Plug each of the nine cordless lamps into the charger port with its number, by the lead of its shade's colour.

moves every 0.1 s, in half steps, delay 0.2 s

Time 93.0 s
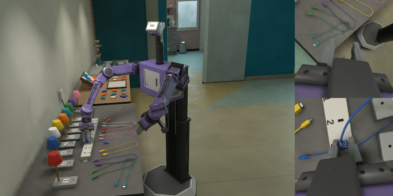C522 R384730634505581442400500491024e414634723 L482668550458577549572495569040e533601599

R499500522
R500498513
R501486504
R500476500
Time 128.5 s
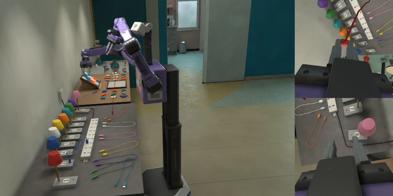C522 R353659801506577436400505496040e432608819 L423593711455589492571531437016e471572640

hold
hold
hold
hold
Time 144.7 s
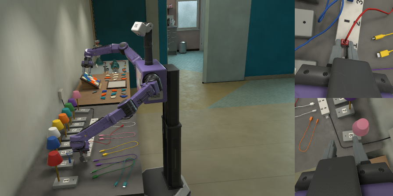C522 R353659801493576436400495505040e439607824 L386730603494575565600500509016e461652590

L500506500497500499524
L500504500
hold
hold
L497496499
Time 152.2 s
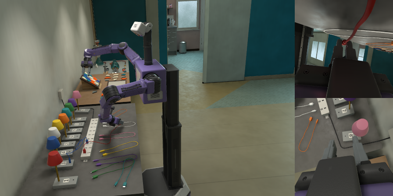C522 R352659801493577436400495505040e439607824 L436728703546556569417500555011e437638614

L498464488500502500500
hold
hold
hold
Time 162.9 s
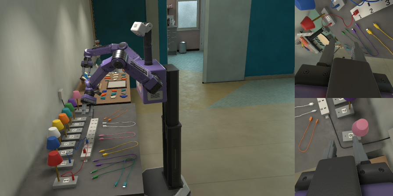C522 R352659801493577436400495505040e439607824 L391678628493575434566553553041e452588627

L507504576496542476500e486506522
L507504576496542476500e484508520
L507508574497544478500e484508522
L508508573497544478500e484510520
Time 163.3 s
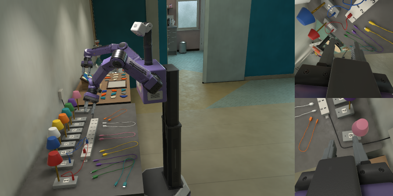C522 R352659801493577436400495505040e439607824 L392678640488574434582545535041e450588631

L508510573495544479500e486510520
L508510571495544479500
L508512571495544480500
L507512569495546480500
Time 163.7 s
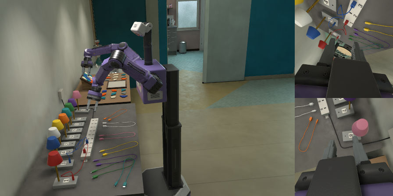C522 R352659801493577436400495505040e439607824 L393679652481575436593534512041e448590634

L509516569497546480500
L510518566496546482500e483518512
L510518564496546482500e482522508
L512520564497546484500
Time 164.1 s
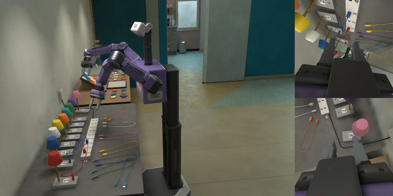C522 R352659801493577436400495505040e439607824 L395682665473576441596521483041e444592639

L509520563497546484500
L510524560495546487500
L510524558496548489500
L510526558497548491500e480526505
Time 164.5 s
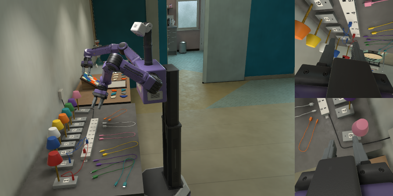C522 R352659801493577436400495505040e439607824 L396685674466577446591513461041e442595640

L509528556497548492500e481528500
L510530554495548493500e480532503
L511532549496548495500
L508532548495550498500
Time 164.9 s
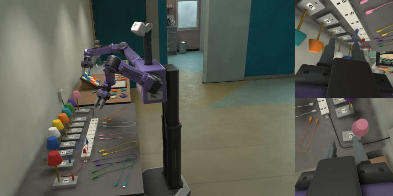C522 R352659801493577436400495505040e439607824 L398689685456578456576506435041e438600642

L509534545496550501500
L509536544497550503500
L510540541498548505500e484532497
L509542539496548508500e483536500
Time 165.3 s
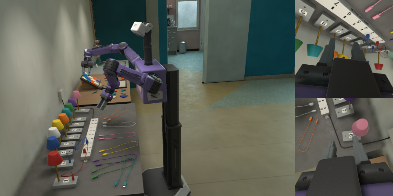C522 R352659801493577436400495505040e439607824 L399695693446578467554502416041e436605643

L509546537497548510500e483542506
L508552535496548512500e484540508
L507560533495546517500e482544515
L506570530496546518500e482552521
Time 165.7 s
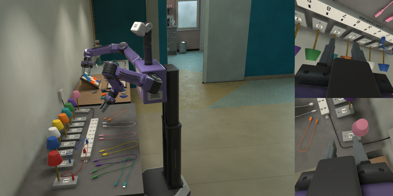C522 R352659801493577436400495505040e439607824 L401701699437575480533502406041e434609643

L507588525496540518500e480564533
L507598521497534516500e481572536
L505588513498522511500e485566535
L503566508e490552520
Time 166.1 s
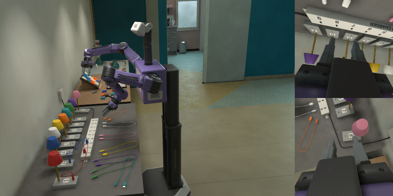C522 R352659801493577436400495505040e439607824 L401712704427568495507501400041e431617646

L501538502e495530510
hold
hold
hold
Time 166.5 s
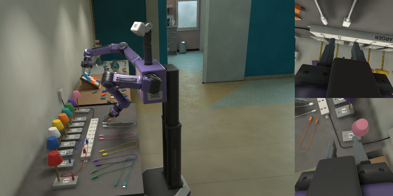C522 R352659801493577436400495505040e439607824 L402725706424565502498500400041e429627651

hold
L498518501500504500491
L494538502500506500500
L494552502500506500500
L496552501500504500500
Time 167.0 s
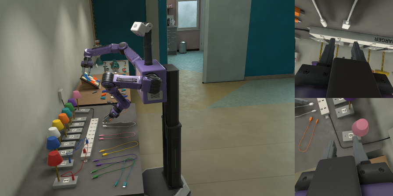C522 R352659801493577436400495505040e439607824 L402726706424565502497500400033e429628651

L498542501
L500532500500502500500
L501518502
L500510500
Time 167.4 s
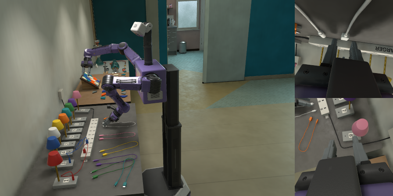C522 R352659801493577436400495505040e439607824 L401734706424565504495500400032e428633653

hold
hold
hold
L500500500500500500469
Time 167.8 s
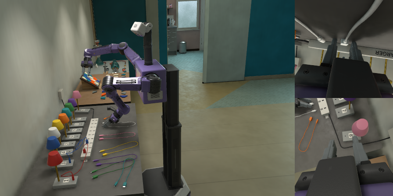C522 R352659801493577436400495505040e439607824 L401737706424565505494500400032e428635654

hold
hold
hold
L502488499e500494494
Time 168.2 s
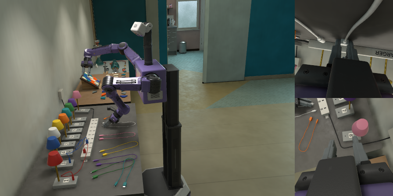C522 R352659801493577436400495505040e439607824 L401737706424565505494500400016e428635654

L502464499e500474481
L502432499503498497500e503448472
L502398499506496494500e508418457
L503376501511494488500e517396445
L505364502513494483500e528390435
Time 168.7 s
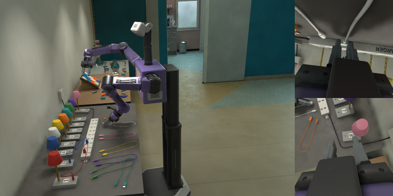C522 R352659801493577436400495505040e439607824 L401732706424565505494500400016e428632652

L508360504516492480500e538390426
L510360503517490477500e546400425
L510358503519488474500e553408422
L511360502520488472500e560420422
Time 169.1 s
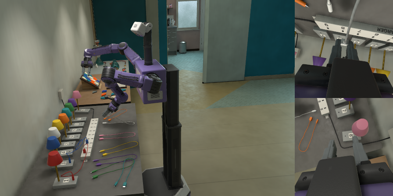C522 R352659801493576436400495505040e439607824 L402708706431572507499509400016e434610639

L513360502522488471500e562432423
L515360501524486471500e563444425
L517358500524486471500e559456433
L517358500523484469500e556466441
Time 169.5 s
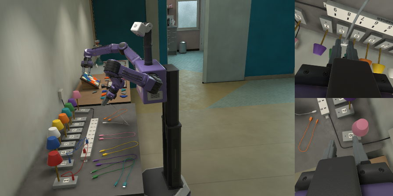C522 R352659801493577436400495505040e439607824 L404688707440579510506518402016e441601629

L519358500523484469500e552472448
L522360497524484471500e550478455
L523360494526484470500e549480458
L525360487526482470500e546484461
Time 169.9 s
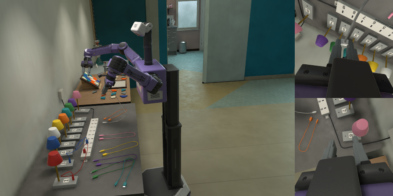C522 R352659801493577436400495505040e439607824 L407662707454587518520529407016e453593617

L524364479527480469500e544488462
L524372466527476469500e545494459
L518394456528476471500
L511424445525476474500
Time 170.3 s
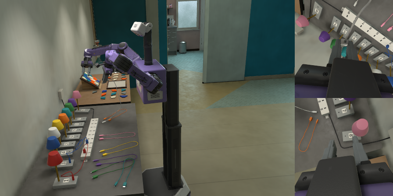C522 R352659801493577436400495505040e439607824 L411642705465590525533537413016e459591612

L504456450519480481500
L501480466511488488500
hold
hold
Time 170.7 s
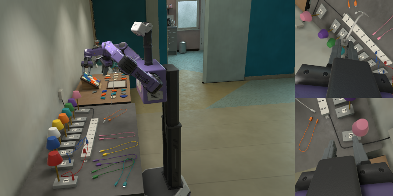C522 R352659801493577436400495505040e439607824 L413627697474590535549543425016e465592605

hold
hold
hold
hold
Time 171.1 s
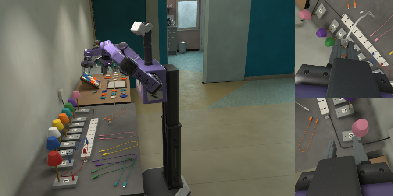C522 R352659801493577436400495505040e439607824 L413627695476590536552543426016e466592603

hold
hold
hold
hold
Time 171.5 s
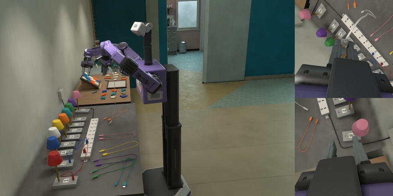C522 R352659801493577436400495505040e439607824 L413627695476590536552543426016e466592603

L497506480506494494500
L493514456511486490500
L485536427518478483500
L477556409519474481500
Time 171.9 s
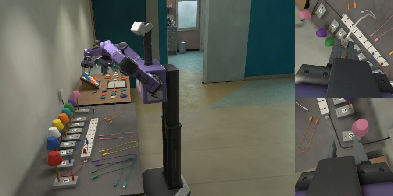C522 R352659801493577436400495505040e439607824 L413627695476590536553543427016e467593603

L471580404520472478500
L469594409520472478500
L466604421520472478500e523576450
L465608430518474479500e517574458
